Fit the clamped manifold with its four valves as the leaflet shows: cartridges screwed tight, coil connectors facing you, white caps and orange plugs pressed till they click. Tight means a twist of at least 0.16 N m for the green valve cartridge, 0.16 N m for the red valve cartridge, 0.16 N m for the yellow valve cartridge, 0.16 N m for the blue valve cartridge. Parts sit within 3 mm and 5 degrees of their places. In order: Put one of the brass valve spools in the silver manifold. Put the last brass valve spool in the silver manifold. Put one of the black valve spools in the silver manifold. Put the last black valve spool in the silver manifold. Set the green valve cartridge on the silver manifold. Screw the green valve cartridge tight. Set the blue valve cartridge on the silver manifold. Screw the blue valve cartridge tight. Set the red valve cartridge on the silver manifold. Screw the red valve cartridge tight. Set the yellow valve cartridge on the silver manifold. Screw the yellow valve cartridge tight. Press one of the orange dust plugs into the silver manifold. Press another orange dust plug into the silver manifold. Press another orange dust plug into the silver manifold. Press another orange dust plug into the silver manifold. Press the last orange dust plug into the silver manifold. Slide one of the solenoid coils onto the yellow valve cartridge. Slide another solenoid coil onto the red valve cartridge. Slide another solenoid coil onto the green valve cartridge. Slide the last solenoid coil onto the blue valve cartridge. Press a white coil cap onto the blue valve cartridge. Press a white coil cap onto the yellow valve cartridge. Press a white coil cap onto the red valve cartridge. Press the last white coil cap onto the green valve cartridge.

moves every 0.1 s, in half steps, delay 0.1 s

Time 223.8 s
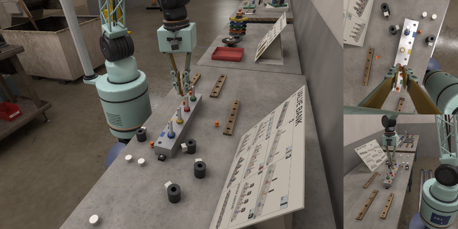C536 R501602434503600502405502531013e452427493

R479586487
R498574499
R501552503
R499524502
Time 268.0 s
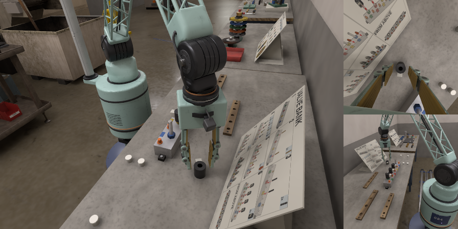C536 R513628362500600500400500497058e473460435

R501516498
hold
R500500500
hold
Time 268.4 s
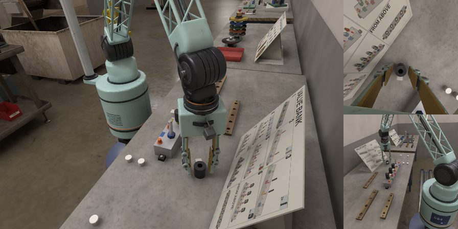C536 R513632362500600500400500497058e474462433

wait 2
R500500500500500500460
R500500500500500500460
R500500500500500500460
R500500500500500500460
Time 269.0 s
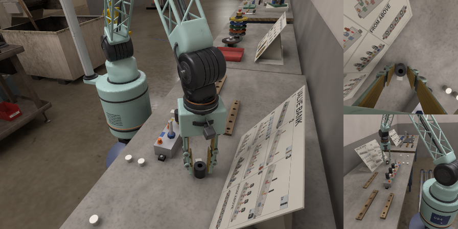C536 R513632362500600500400500497041e474462433

R500500500500500500490
R500500500500500500490
R500488500500496500490
R500464500500490500500
R496434505500480500500
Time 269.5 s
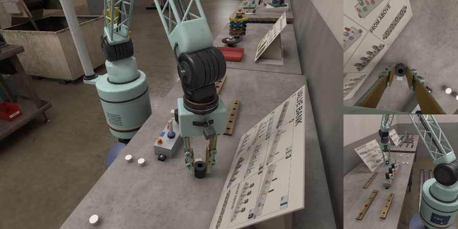C536 R513632362500600500400500496038e474462433

R493406510500464500500
R485392522501450503500
R476388537501440503500
R464402556501436503500
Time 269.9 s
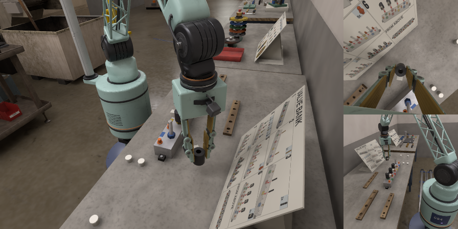C536 R511612365500600499406500467038e466449447

R452420573502436501500
R443442589503436503500
R436462597505438504500
R439484594505444504500
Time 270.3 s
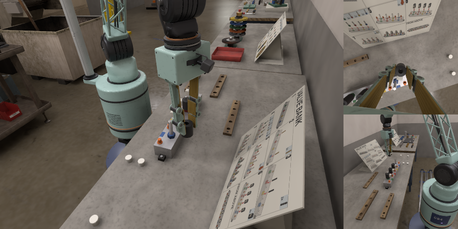C536 R501596381501600498431499428038e455436466

R445498583505452504500
R460512563505464504500
R475522538503478503500
R488524517503488503500
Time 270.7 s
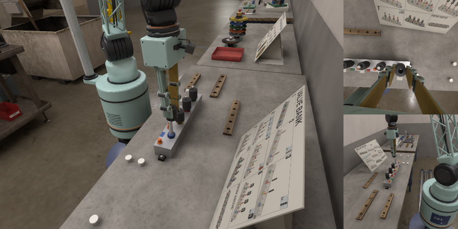C536 R492596395501600498455499411038e450432474

hold
hold
hold
hold
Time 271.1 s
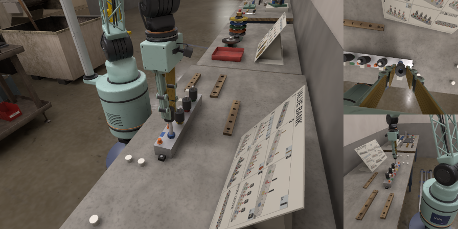C536 R490599398500600500460500408038e451432473

R502504501500502500500
R503508499
R503514499
R500520500
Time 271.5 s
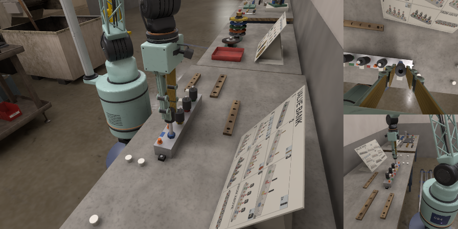C536 R491601397500600500459500409038e452433472

R500536500
R500554500
R500560500
R500552500
